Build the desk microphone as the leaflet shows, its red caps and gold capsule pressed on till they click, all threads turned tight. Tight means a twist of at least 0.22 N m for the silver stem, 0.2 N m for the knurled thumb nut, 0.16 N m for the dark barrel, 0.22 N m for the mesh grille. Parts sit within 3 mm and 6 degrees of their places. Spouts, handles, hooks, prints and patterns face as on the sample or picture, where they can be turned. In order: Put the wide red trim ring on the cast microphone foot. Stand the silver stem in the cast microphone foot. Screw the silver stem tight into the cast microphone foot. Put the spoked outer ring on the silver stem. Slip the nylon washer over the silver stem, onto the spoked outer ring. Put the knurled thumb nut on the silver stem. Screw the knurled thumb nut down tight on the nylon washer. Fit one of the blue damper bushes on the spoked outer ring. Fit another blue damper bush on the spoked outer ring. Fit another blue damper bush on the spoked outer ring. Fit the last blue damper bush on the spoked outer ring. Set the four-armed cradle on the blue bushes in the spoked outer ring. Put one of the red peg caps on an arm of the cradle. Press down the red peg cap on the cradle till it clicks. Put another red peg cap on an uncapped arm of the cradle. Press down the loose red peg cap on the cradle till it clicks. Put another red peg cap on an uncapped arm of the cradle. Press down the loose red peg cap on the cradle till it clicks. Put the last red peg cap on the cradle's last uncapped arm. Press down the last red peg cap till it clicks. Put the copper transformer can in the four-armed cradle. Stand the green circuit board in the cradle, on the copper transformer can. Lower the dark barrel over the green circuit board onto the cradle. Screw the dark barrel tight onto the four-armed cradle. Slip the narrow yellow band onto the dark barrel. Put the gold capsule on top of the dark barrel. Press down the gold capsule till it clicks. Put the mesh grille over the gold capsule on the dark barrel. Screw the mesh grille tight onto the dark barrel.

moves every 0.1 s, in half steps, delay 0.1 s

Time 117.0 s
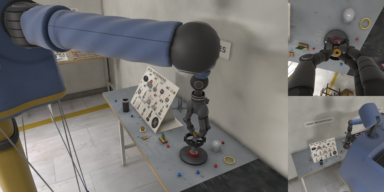C526 R557662474501600500562499422014t500481676i515518678m485518678e525533380

hold
hold
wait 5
R495496502
R493498502
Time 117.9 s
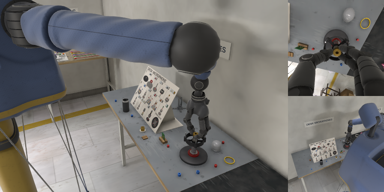C526 R558662473501600500562499422014t500481676i515518678m485518678e525533380

R493502502
R495506502
R497506501
R497506501
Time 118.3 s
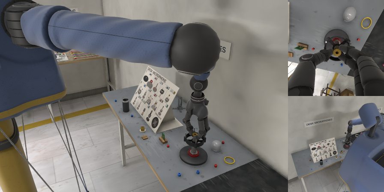C526 R557664474501600500562499422014t500481676i515518677m485518678e525534381

R497508501
R497508501
R497496501
hold
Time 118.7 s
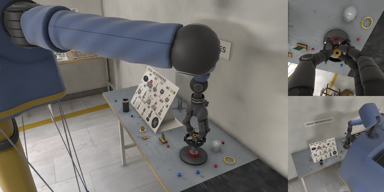C526 R557665474501600500562499422014t500481676i515518677m485518678e525534381

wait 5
R497498503t500504499i500496499m500496499
Rt500499500i500501500m500501500
Rt500498500i500502500m500501500
Rt500497500i500502500m500502500
hold
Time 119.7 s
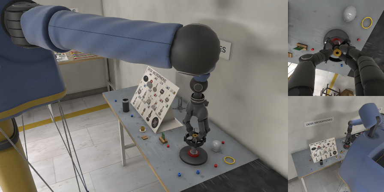C526 R557665474501600500562499422017t500480676i515520678m485520678e525534381

Ri500501500
R497490501498500499500
R497478501495500496500
R497472501
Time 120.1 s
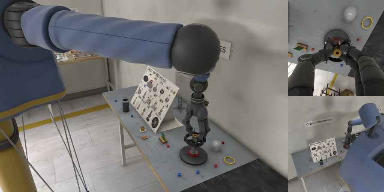C526 R557665474501600499562499422021t500478676i515521678m485521678e525534381

R498474499m500499499
R498482499t500504500i500496500
Rm500499500
Rt500504500i500496500m500501500
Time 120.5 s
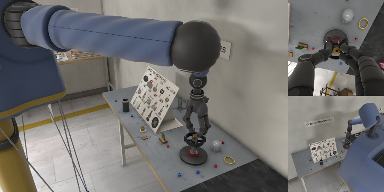C526 R557660474503600498562496422020t500479676i515521678m485521678e525533381

Rt500504500i500496500
Rt500504500i500496500
Rt500499500i500501500m500499500
Rt500502499i500499499m500496499
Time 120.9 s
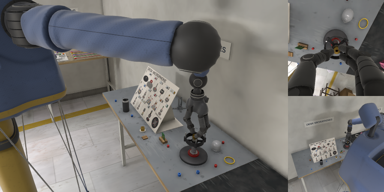C526 R557660474503600498562496422012t500484676i515516678m485521678e525533381

Rt500501500i500498500m500496500
Rm500496500
Rm500497501
Rm500496500
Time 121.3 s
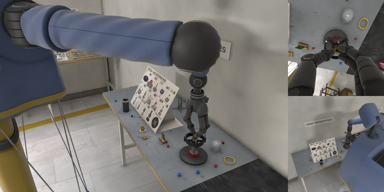C526 R557660474503600498562496422008t500485676i515514678m485518678e525533381

Rt500501500m500499500
Rt500504499i500497499m500498499
Rt500501500i500499500m500499500
R496504500t500503499i500497499m500497499
R496516500t500499501i500501501m500500501
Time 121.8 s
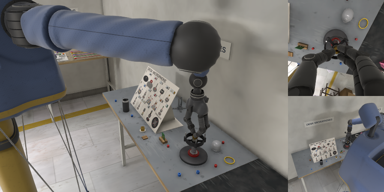C526 R557660474503600498562496422003t500487676i515512677m485515678e525533381

R496516500498520499500t500503501i500497501m500497501
R496516500500554500500t500503501
R497516501502580501500t500504500
R497518501502594501500i500496501m500496501e502512505
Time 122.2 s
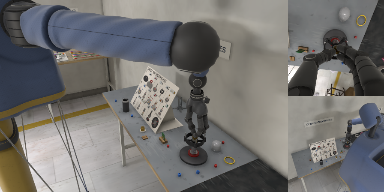C526 R557661474503600496548495412000t500489677i515510677m485513677e526534382

R497518501502600501500
R497518501502602501500t500501500
R497518501502602501500m500495500
R499518502502604501500e497518497
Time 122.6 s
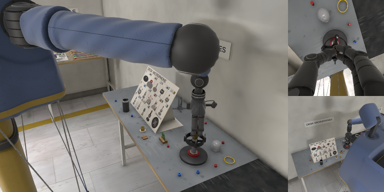C526 R558661473501600496481496402000t500490677i515509678m485512678e526535383

R499518502503606499500m500495500e496516494
R499518502503604499500t500504498i500498499m500498499e493514489
R499518502503602499500t500507497i500496498m500496498e492514486
R500518500503602497500
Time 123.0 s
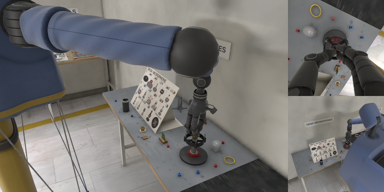C526 R558661473497600497420496441000t500490677i515509678m485512678e525537382

R498518499501602496500
R496516499501602498500t500505498
R496516499501602498500
R496516499501602498500e489510483
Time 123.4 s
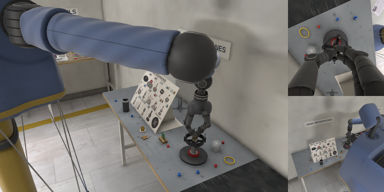C526 R558661473497600499400497509000t500491677i515509677m485512677e524539379

R496516499501602498500e490510486
R496516499501602498500e490512486
R496516499501602498500e490516486
R496516499501600498500e492514488
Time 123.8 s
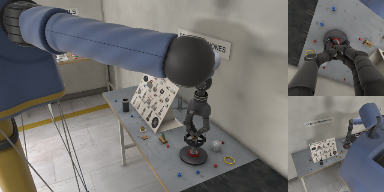C526 R558661472498600502432497573000t500491677i515508677m485512677e522540376

R496516500500598500500e495508492
R496516500500598500500
R496516500500598500500
R494516500501598498500
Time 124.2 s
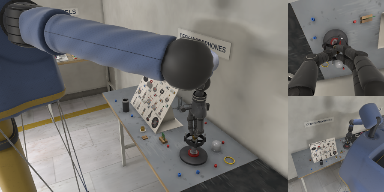C526 R557661472500600503496497600000t500490677i515507677m485512677e521541375

R494516500501598498500
R494516500500598500500e498512499
R496516500500598500500e501506503
R495516502500598500500
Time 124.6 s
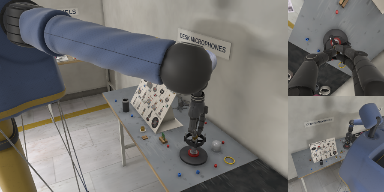C526 R557661472503600502561496579000t500491676i515507676m485512677e520543374

R495516502500596500500
R495516502500592500500
R495516502501584498500
R496516500501556498500e501504503
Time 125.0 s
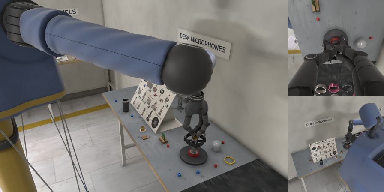C526 R557661473504600500597496523000t500491676i515507676m485510676e521545376

R496516500500524500500e501502503
hold
hold
R496502500500496500500m500498500
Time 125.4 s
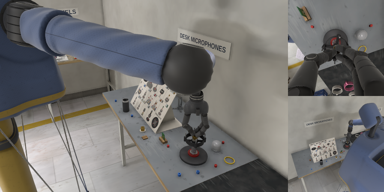C526 R557661473504600500600496498000t500491676i515507676m485510676e521544376

R498492499500488500500t500502499i500500501m500500501
R498488499500462500500t500496500i500505501m500505501
R498488499500434500500t500491500i500509501m500508501
R496490499500414500500t500491500i500509501m500507501
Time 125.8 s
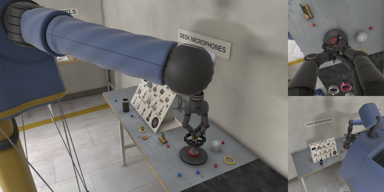C526 R557660473504600500599496510000t500490676i515508677m485510677e521544375

R497494497500406500500e496492492
R499498497500402500500
R501498498500402500500
R501498498500402500500
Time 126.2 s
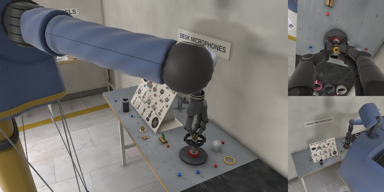C526 R557660472503600502572496569012t500482676i515516678m485516678e520543374

R500498500500402500500e502490501
R499498502500402500500
R499496502500402500500
R500496500500404500500
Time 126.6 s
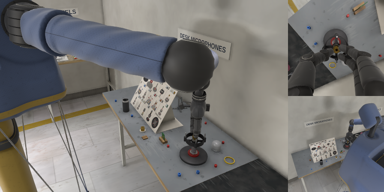C526 R558660472501600503509496600013t500481676i515517678m485517678e520541374

R500496500500404500500
R499498502500402500500e507496511
R499498502500402500500
R500496504500402500500
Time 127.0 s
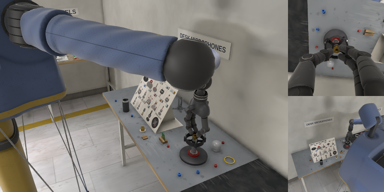C526 R558660472498600503442497582013t500481676i515517678m485517678e521540375

R499498504498402499500e511492517
R499498504498402499500
R499496504500400500500
R497496503500398500500
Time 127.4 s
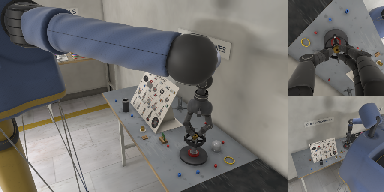C526 R559660473497600500403497524013t500481676i515517678m485517678e523539378

R497496503500398500500e507494511
R495498502500398500500
R496496505500398500500
R494498504498398499500e507492511
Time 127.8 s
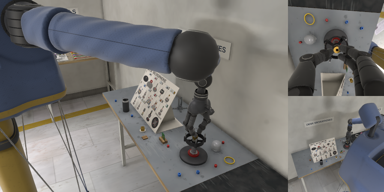C526 R559660473498600498412497452013t500481676i515517678m485517678e524537380

R495496502498398499500
R493496502500398500500
R493498502500398500500i500499500
R494498500500398500500t500503499i500497499m500498499e500494500
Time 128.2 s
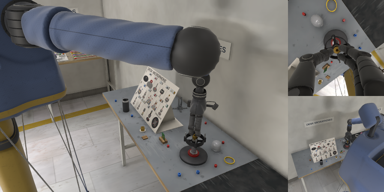C526 R558660474500600496468497405013t500481676i515517678m485517678e525536382

R494496500499398502500t500504500i500496500m500496500
R494496500500400500500t500501500i500499500m500499500
R494498500500402500500t500499501e498494495
R494500498500408500500t500501500i500499500m500499500
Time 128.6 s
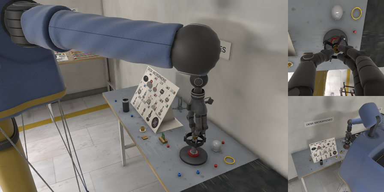C526 R557660474502600497540496408007t500484676i515514678m485514678e525535381

R496506500500414500500t500504499i500497499m500497499
R496512499500442500500t500501500i500499500m500501500
R494516498500478500500t500502499i500498499m500498499
R494516500500520500500t500503499i500497499m500498500
